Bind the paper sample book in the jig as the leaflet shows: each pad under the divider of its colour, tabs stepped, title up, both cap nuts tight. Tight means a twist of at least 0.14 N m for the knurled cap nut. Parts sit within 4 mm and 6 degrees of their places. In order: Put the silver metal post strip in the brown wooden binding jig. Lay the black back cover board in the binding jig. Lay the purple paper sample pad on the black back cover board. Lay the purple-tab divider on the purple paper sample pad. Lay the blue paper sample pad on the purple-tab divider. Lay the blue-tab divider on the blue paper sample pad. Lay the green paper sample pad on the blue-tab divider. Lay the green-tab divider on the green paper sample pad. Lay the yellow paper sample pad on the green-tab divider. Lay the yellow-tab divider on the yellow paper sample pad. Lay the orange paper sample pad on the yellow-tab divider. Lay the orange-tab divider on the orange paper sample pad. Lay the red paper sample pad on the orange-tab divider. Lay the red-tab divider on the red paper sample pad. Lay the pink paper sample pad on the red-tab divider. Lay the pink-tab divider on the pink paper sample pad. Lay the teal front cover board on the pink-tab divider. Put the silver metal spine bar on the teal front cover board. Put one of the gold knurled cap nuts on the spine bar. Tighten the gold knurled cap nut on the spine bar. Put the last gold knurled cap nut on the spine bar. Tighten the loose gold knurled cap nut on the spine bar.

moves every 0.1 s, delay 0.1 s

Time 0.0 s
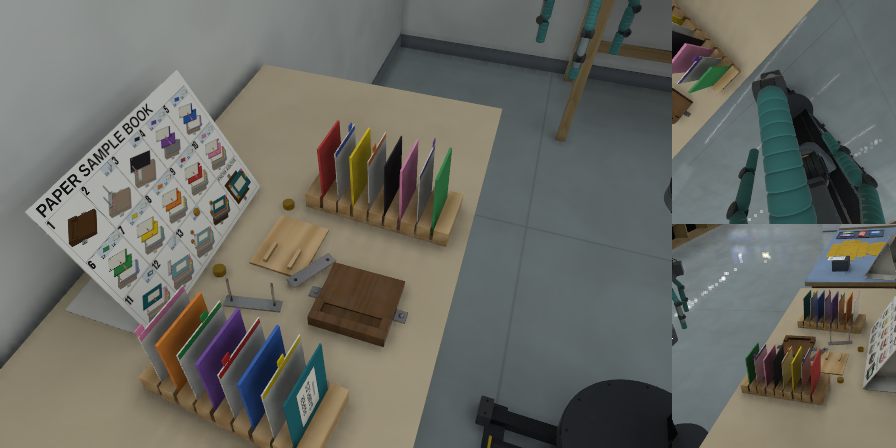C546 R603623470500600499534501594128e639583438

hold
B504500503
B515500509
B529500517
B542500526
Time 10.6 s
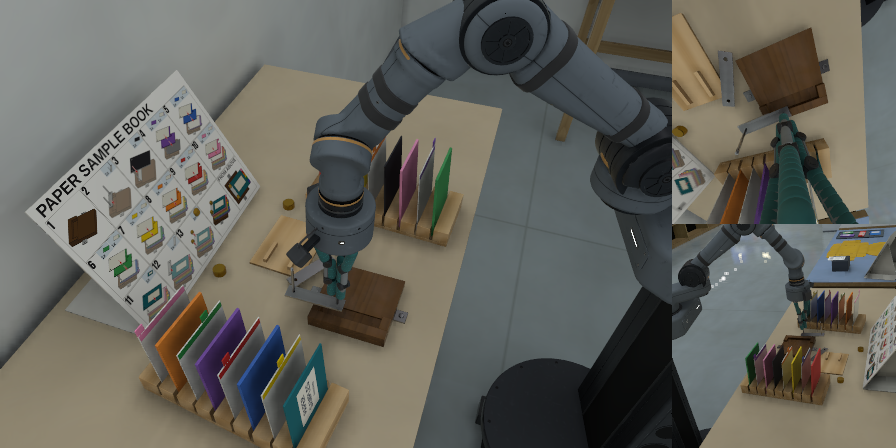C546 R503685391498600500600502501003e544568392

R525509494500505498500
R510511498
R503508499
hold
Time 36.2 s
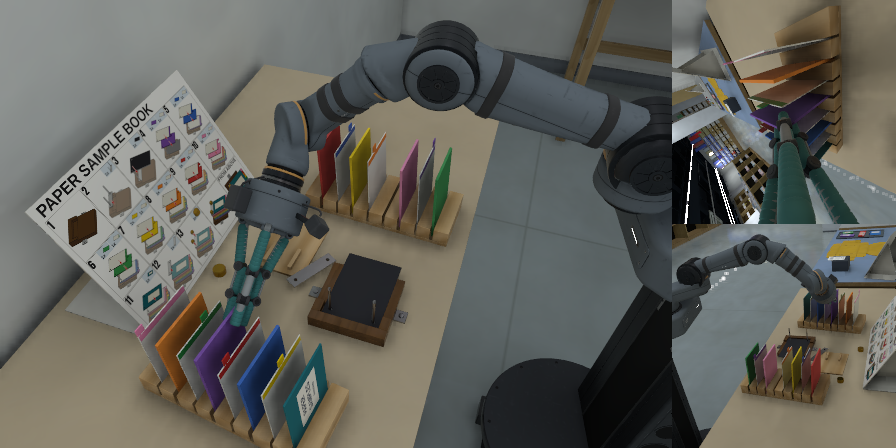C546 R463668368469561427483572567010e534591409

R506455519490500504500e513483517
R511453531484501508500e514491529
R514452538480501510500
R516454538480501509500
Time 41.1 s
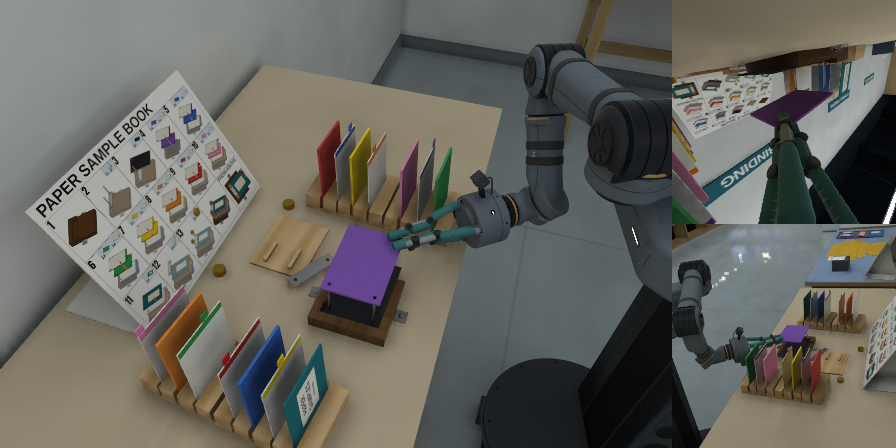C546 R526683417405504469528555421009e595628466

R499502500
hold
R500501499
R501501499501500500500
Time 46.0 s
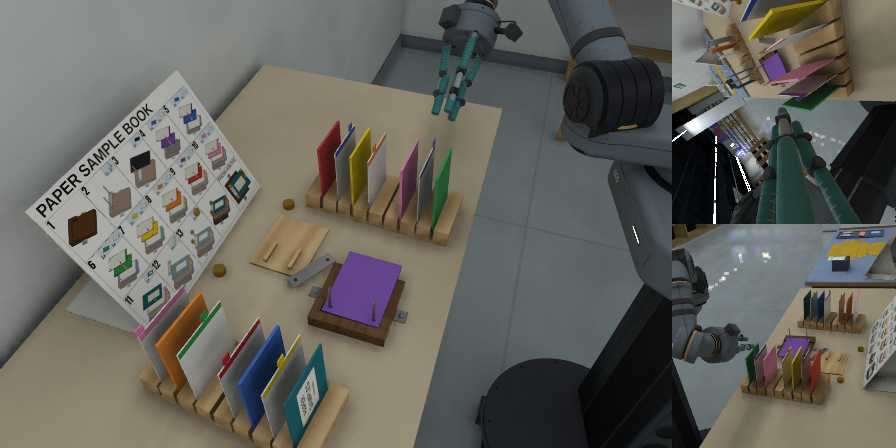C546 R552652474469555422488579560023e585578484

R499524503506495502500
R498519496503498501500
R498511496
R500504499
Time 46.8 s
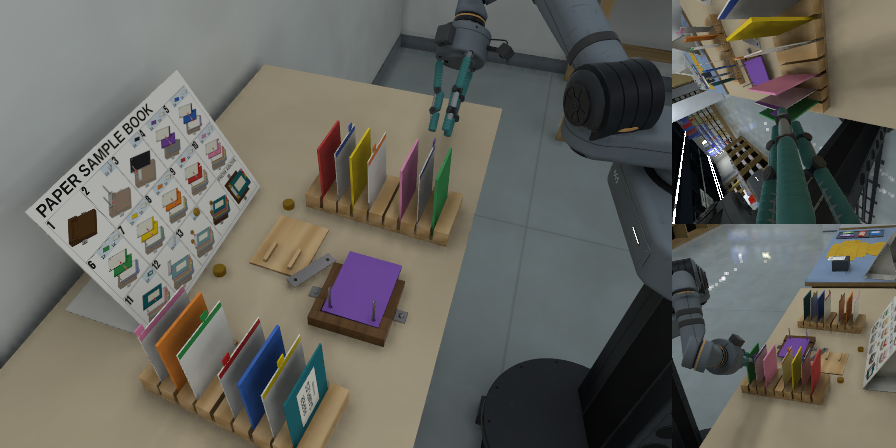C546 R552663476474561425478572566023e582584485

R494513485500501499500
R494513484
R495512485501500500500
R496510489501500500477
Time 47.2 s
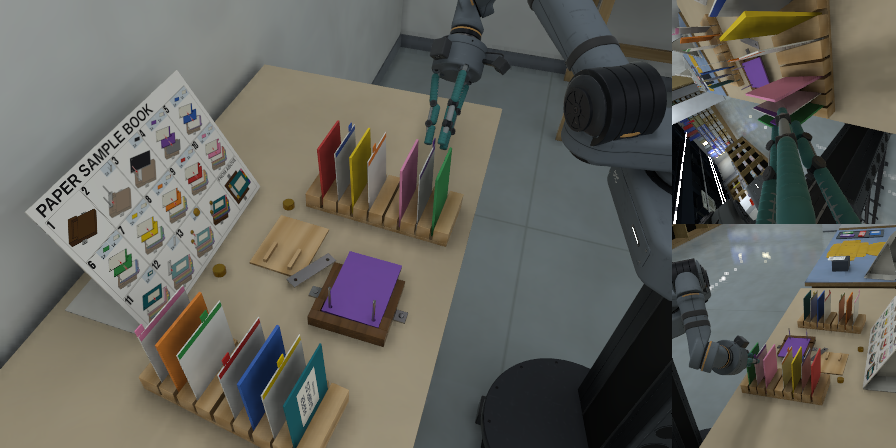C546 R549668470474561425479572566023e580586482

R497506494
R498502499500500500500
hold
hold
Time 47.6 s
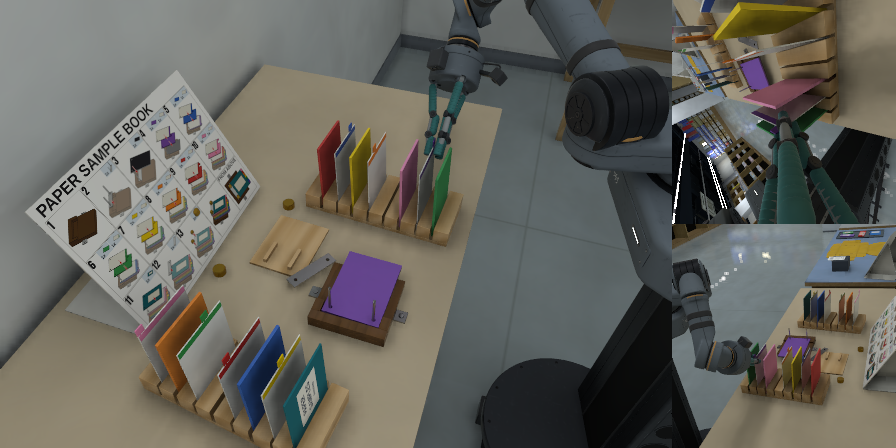C546 R548671467474561425479572566008e579587480

hold
hold
hold
hold
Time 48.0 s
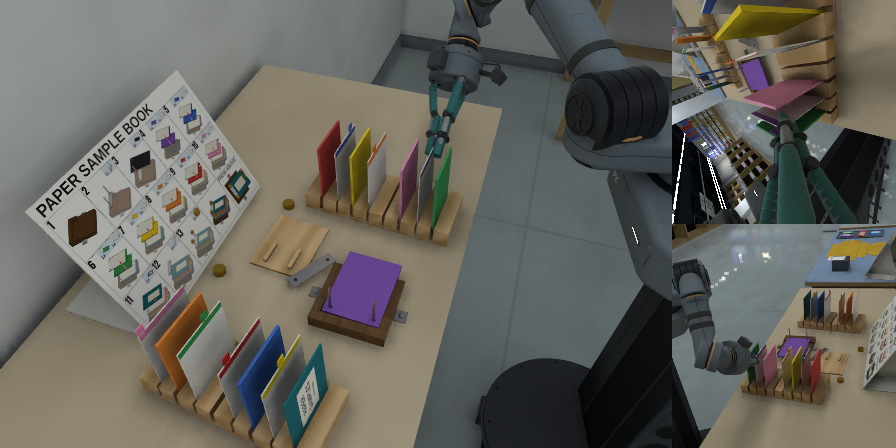C546 R548671467473561426479572566006e579587480

R500492500
R499482499
R497471497498500500500
R494464492495500502500
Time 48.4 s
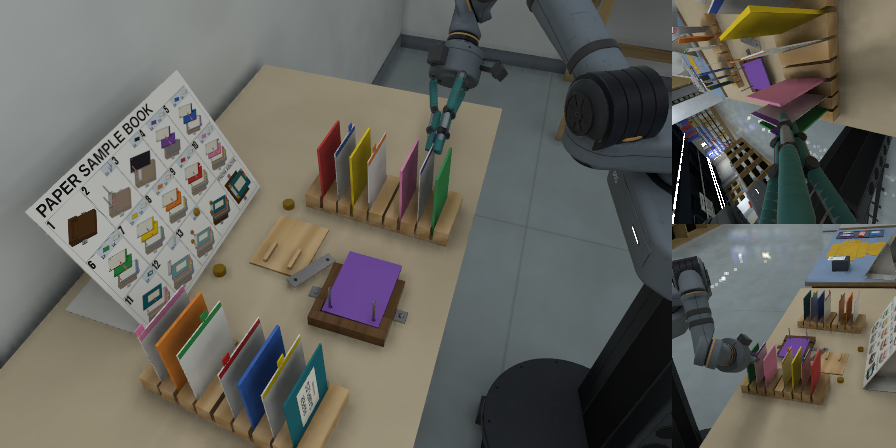C546 R548668467473561426479572567006e579584479

R489467480488500505500
R484474466481501508500
R480477458477502509500
R480478457476504508500e493516501
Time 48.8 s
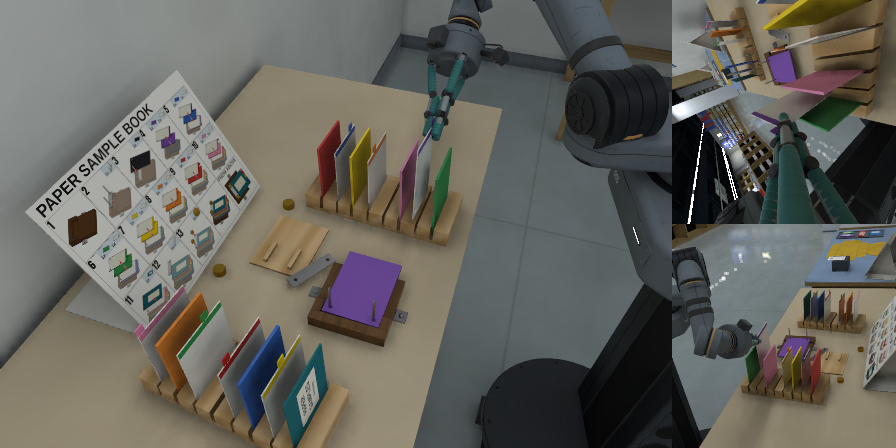C546 R543654458469548418475580555005e578580477

R486484462477507501500e497514496
R492490469479511495500
R495495474481513490500
R497498477482513488500
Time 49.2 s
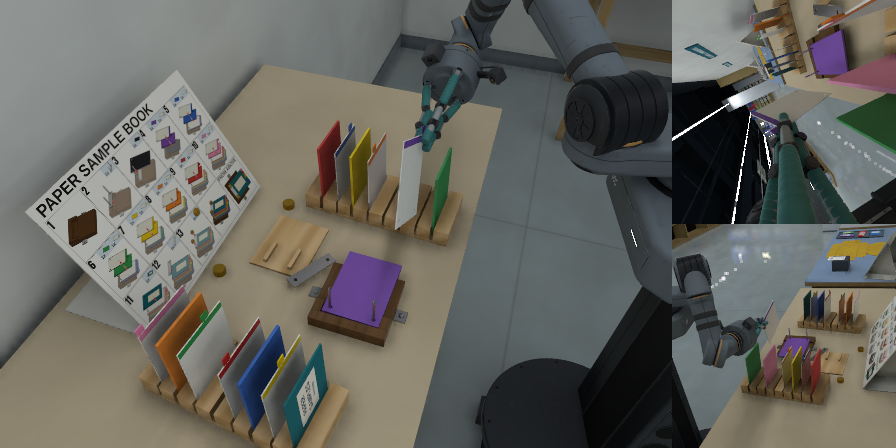C546 R537647442459518411477593530005e577585477

R499500479482513487500
R501502480483513487500
R504504481483513487500
R505505482483513487500
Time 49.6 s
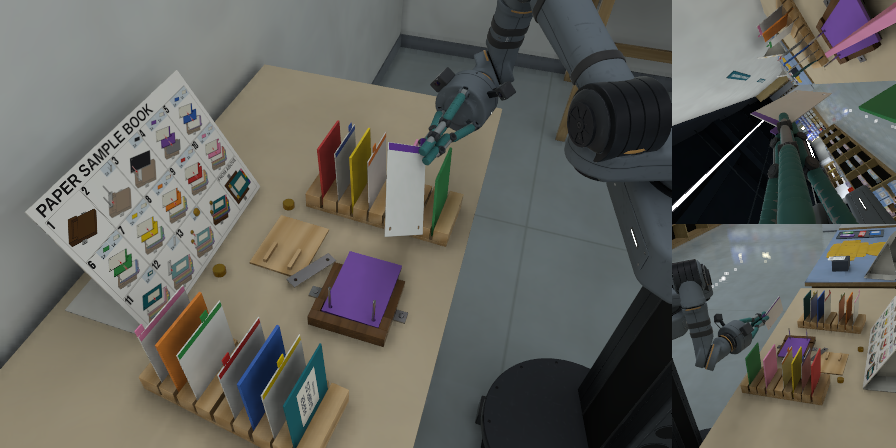C546 R536647433443504418499600505005e583588475

R506506483483512487500
R506507483483512487500
R503509485483512487500
R500511486484512487500
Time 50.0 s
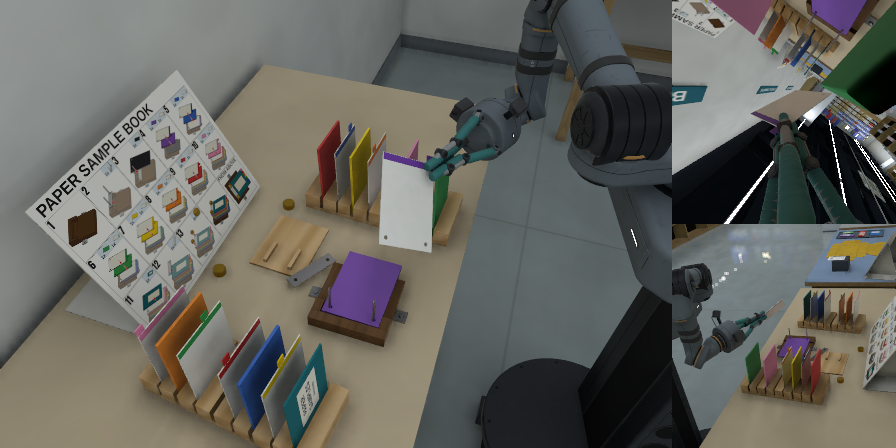C546 R539650425428496431516596477005e592594475

R495516488484512487500
R491520490483513487500
R487524492483512487500
R484526494484512487500e500525491
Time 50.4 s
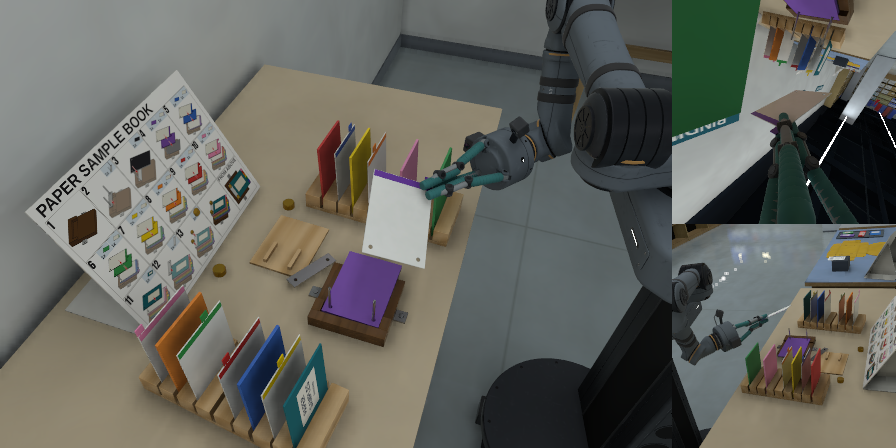C546 R537656420415495448526582449005e601604475

R482527495484512487500
R482527495486512487500
R486526497489509490500
R491523498493506493500
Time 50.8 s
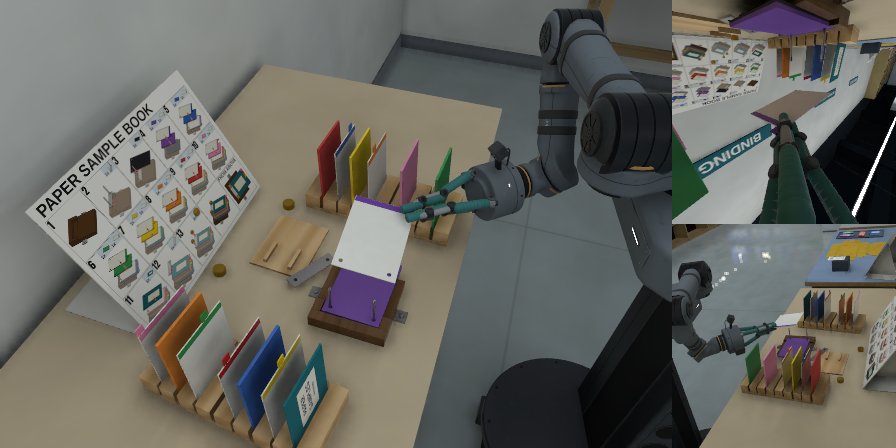C546 R529668418406500465528562426005e599616471

R496519500496503496500
R498515500
R499509500
R500503500
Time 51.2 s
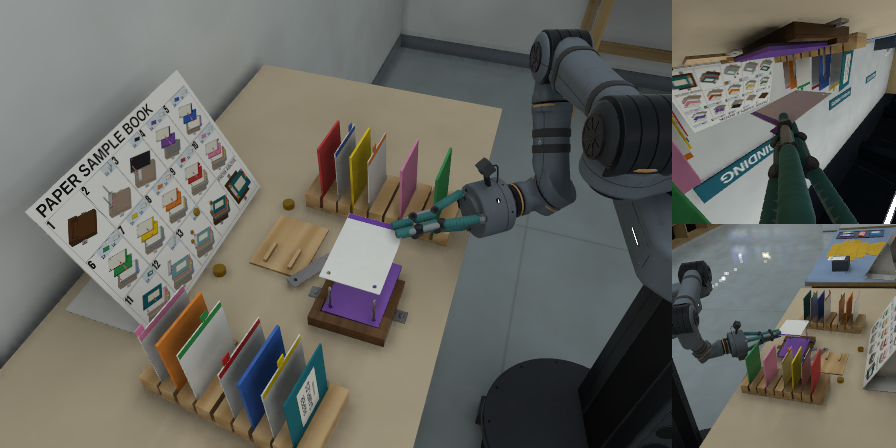C546 R527677417405504470527554421005e597624470

hold
hold
hold
hold
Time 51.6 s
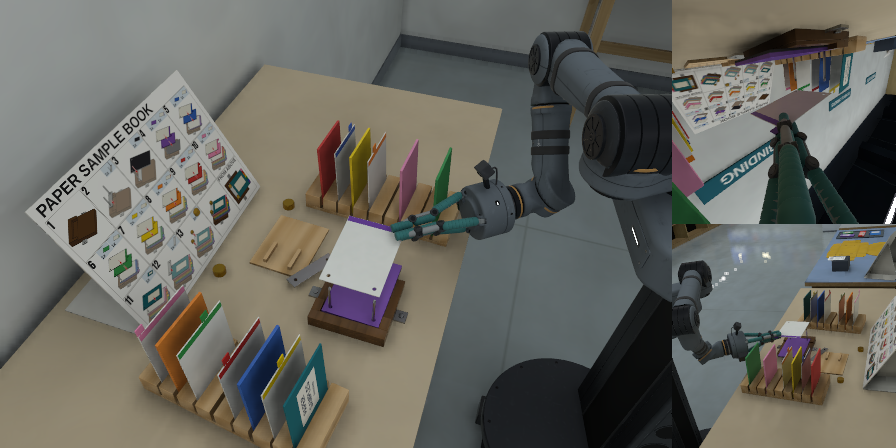C546 R527677417405504470527554421005e597624470

hold
R500505499
R500511499
R500514500
R500515500501500499500
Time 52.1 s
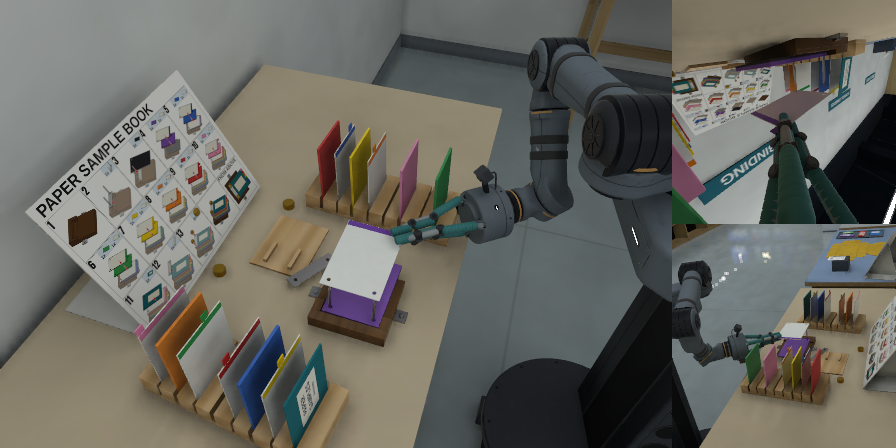C546 R527681417405504470527555421005e597626469

R500512500
R500507500
R500504501501500499500
R500503501
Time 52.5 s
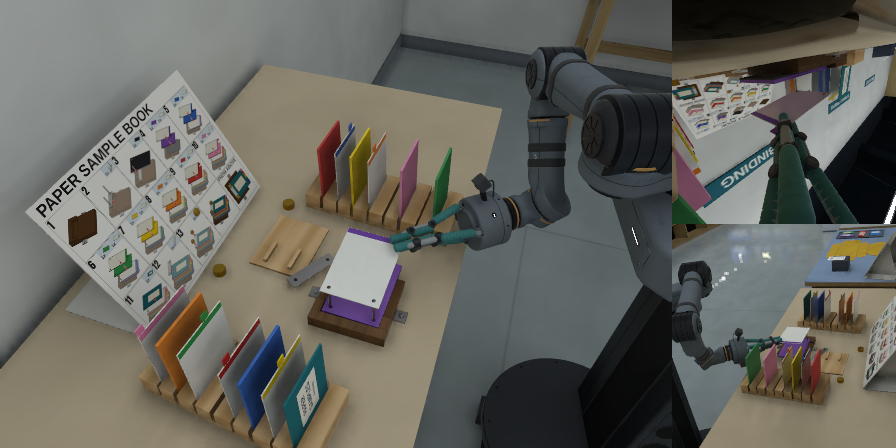C546 R527685417405505470528555421005e597630469

R499502500
R499501498
R500500498
R501500499
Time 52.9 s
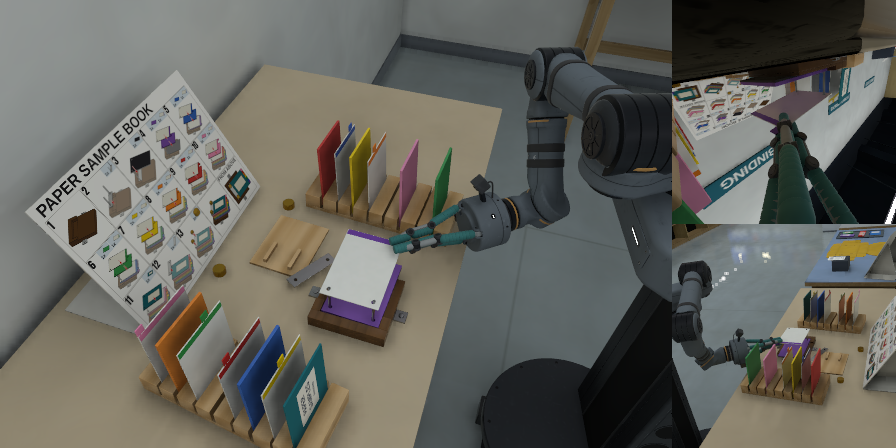C546 R526686417405505470528555422005e596631469

R502501500501500499500
R501501501
R500501501
R499502501
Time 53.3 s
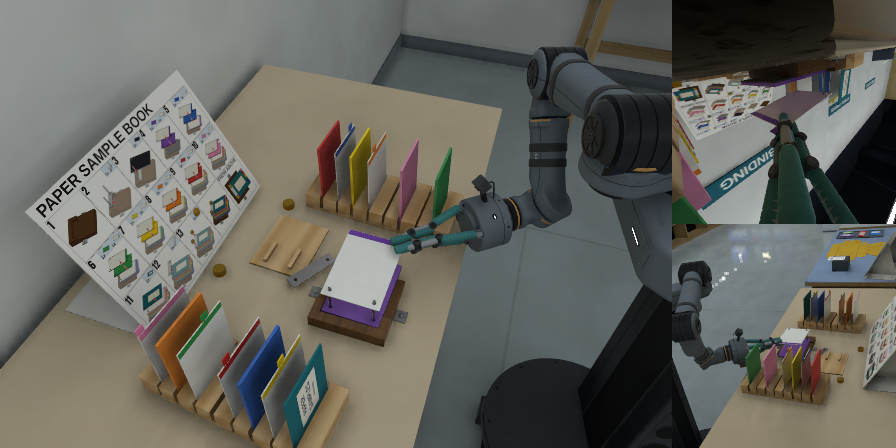C546 R527686417405507470528556422005e597630469

R499504500501500500500
R499505499502500499500
R500506499504500498500
R500507499506500498500
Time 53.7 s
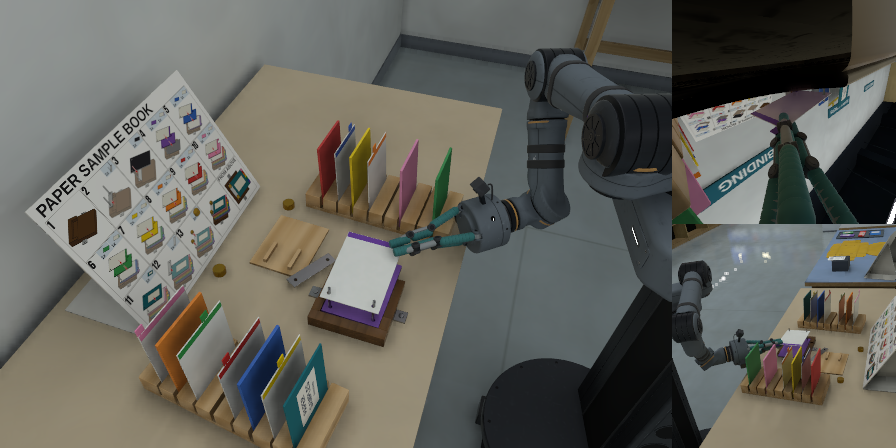C546 R527688417405508470529557423005e597631468

R500508498506500498500
R500508498506500498500
R499508499505500498500
R499507499504500498510
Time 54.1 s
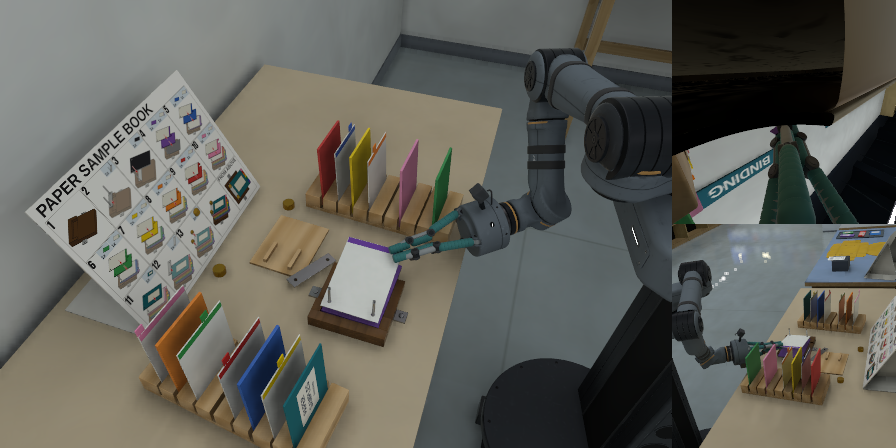C546 R527691416405513471530563429005e596630467

hold
R500501500
hold
hold
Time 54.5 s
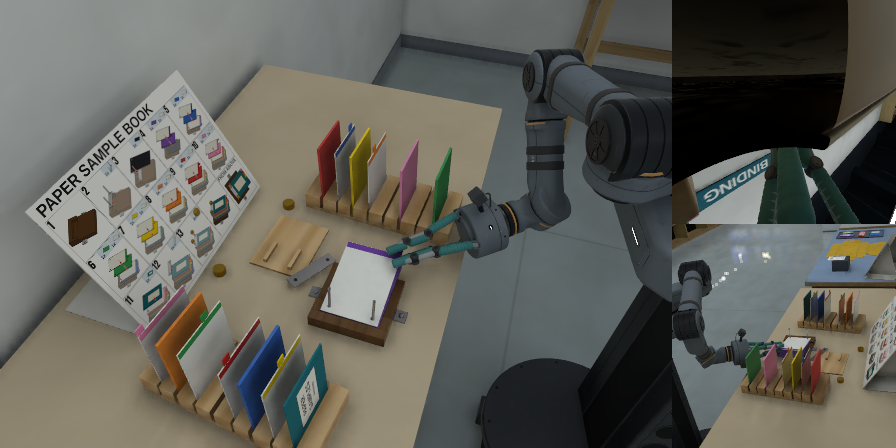C546 R526693416405516472531565430016e595630466

hold
R505500505
R510500510
R514500513
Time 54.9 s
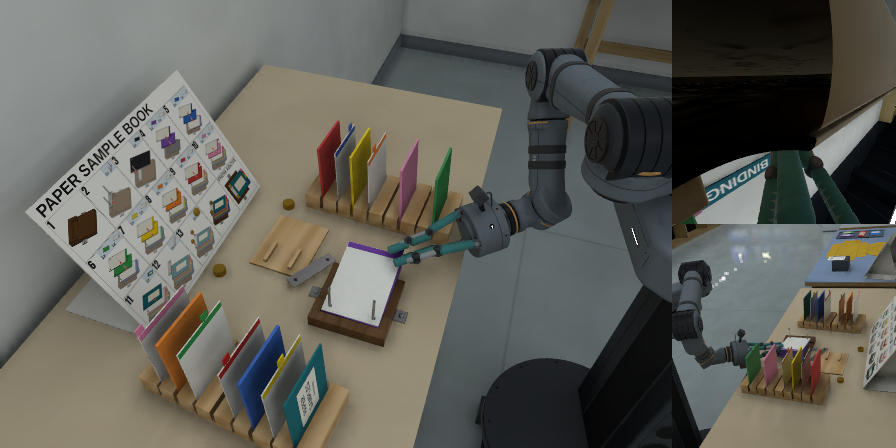C546 R528693417405516472531565430016e596630467

R518500513
R522497511
R523491508501499500507
R517480500504495501500
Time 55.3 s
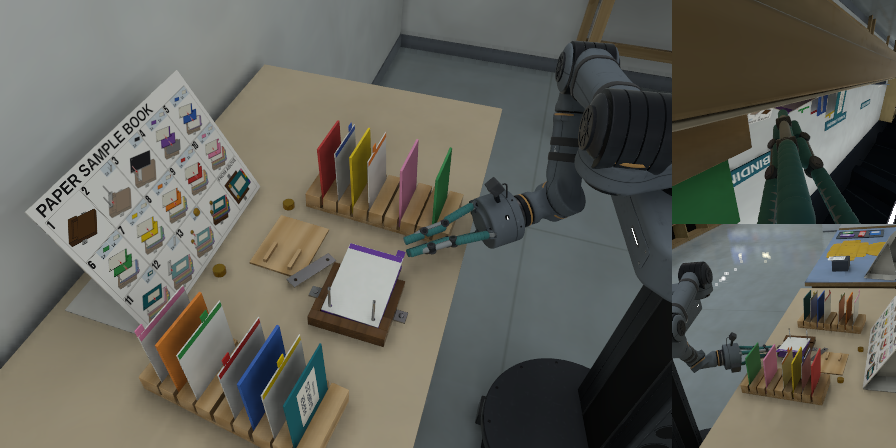C546 R536692422405515472531565430016e610629470

R508471491508491503500
R502466483512487505500
R500465478515484507500
R496466476516483508500
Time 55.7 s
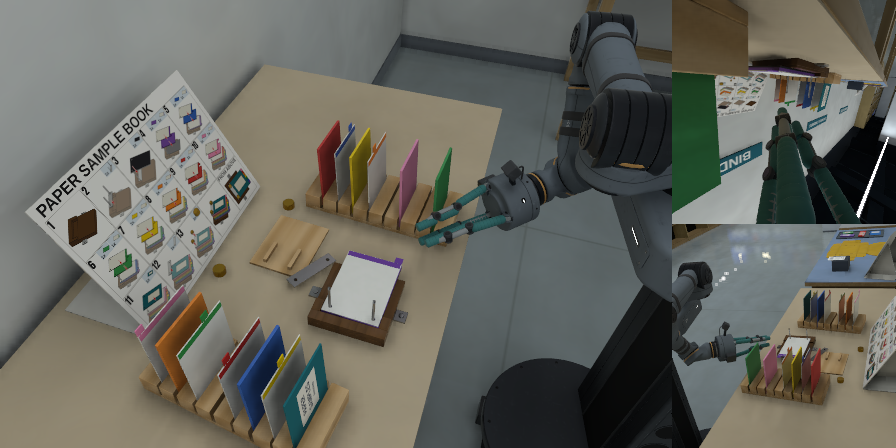C546 R540679418409516461537575445023e613616471

R490469476516482508500
R482474475517482508500
R475479474517483508500e443463470
R469483473516483508500
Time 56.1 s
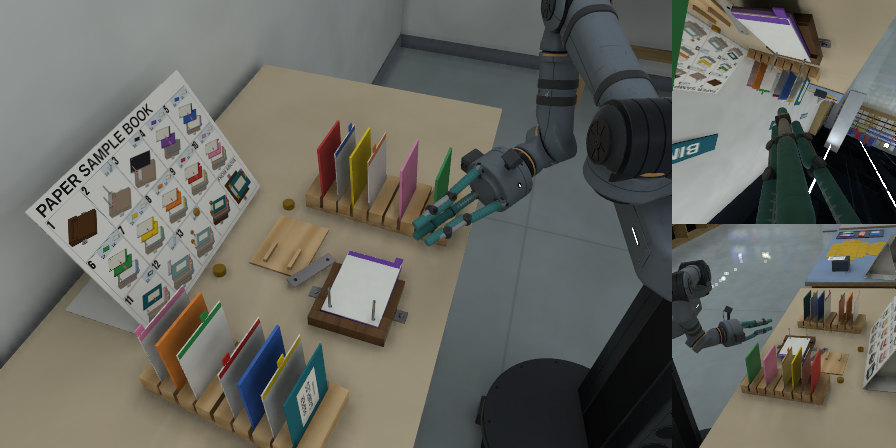C546 R534667408420520443539589476023e595598467

R465484473516483508500
R462485474516483509500
R461486474516484509500
R462486474516484508500
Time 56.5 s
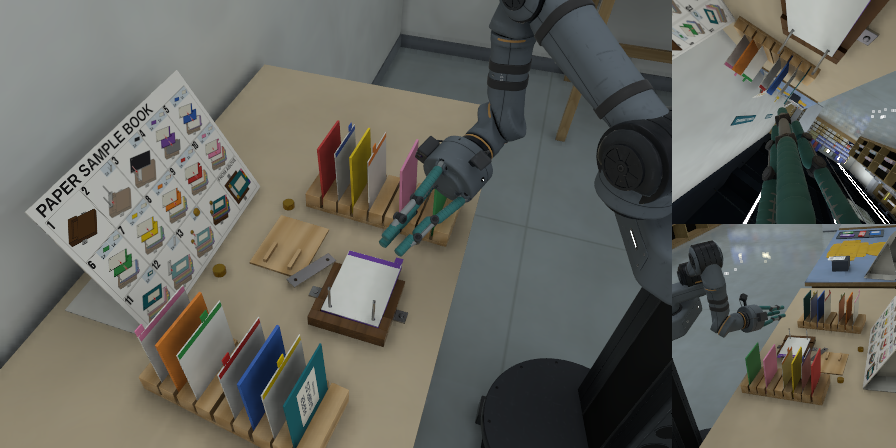C546 R520661397435528429531595509023e572583449

R462486474516484508500
R462487474517484508500
R462488474517484508500
R463492474517484508500
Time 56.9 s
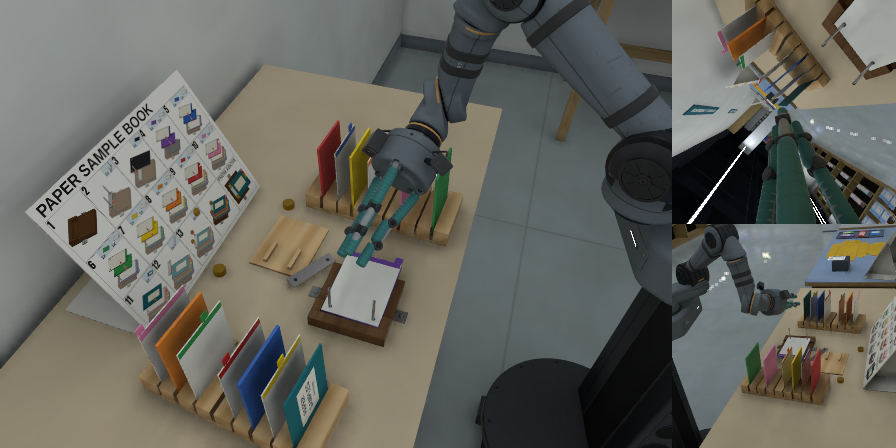C546 R504655386450540423515591538023e560573429

R465496475516484508500
R467501476516484508500
R469506477516485507500
R476513479512489506500
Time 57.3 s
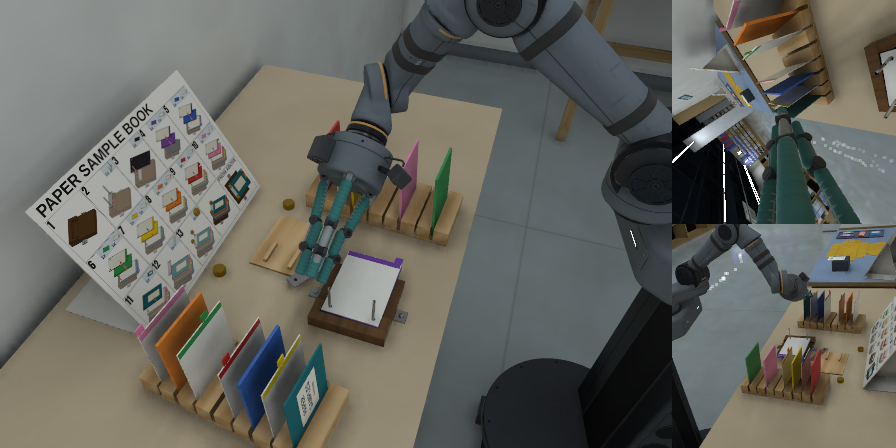C546 R489655376465554424493580560023e552571416

R483518482508492505500
R490519488504496503500
R495516492
R498510496
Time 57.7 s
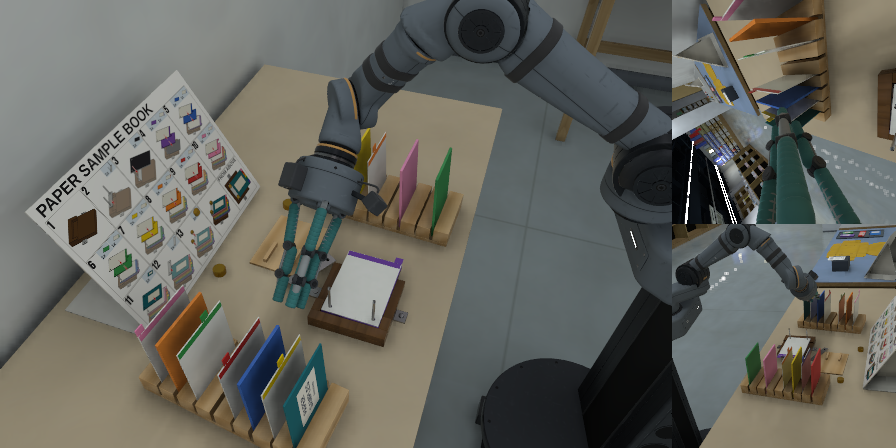C546 R483663370470561426483573567023e545576410

hold
hold
hold
R497504494
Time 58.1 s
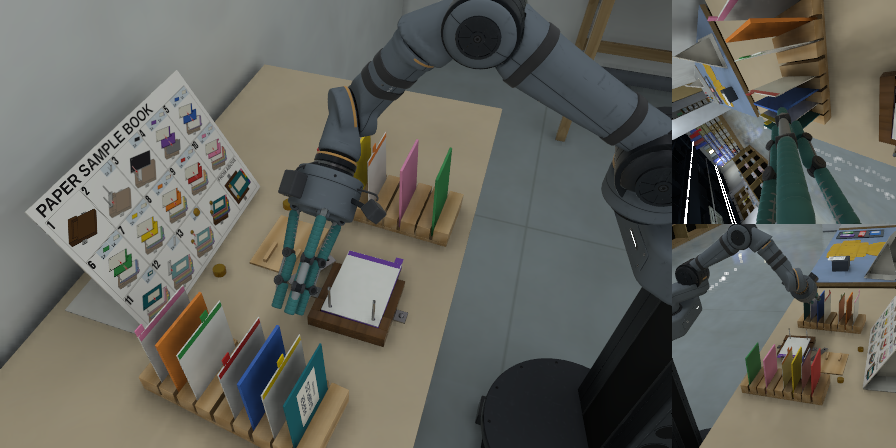C546 R483664369470560426483573567023e544577410

R494509488
R493513484
R493514484
R494511486
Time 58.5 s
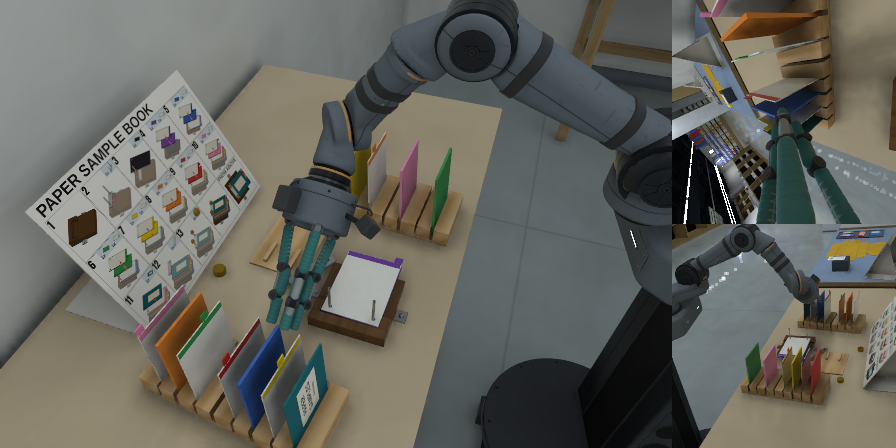C546 R480668364470560426483573567023e542580407

R495509489501500500477
R496505493
R498502498
hold
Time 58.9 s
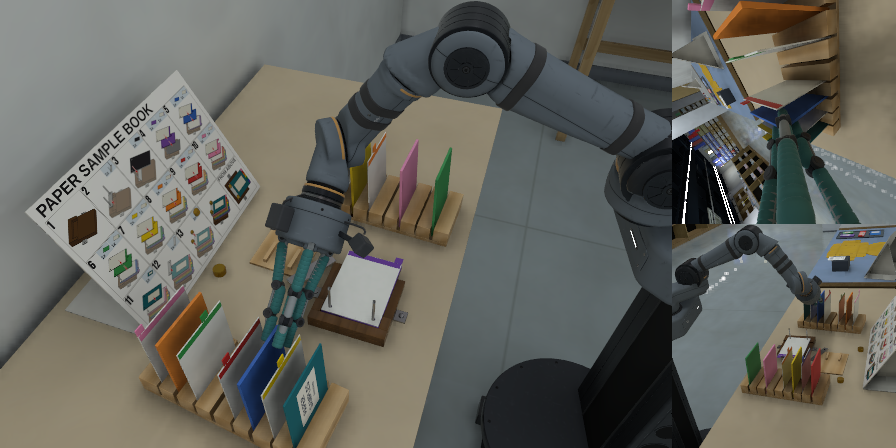C546 R478672360470561427483572567015e540584404

hold
hold
hold
hold
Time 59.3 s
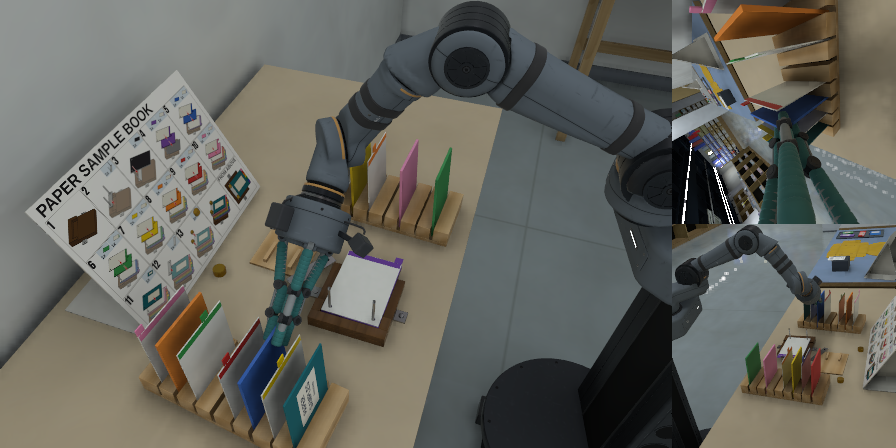C546 R478671360470561427483572567010e540584404

hold
R500492500
R500482501499500500500
R500470504498500500500
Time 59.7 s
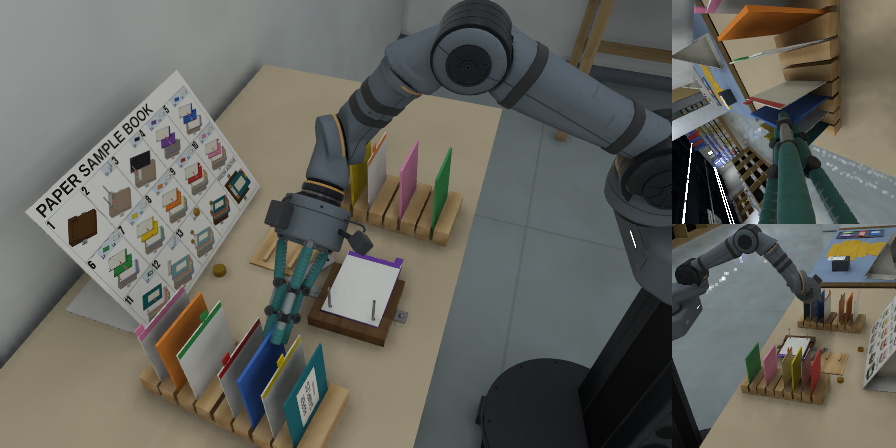C546 R478669360469561427483572567010e540583404

R501461508496500502500
R505455519490500505500
R511453530484501507500
R514452537480501509500
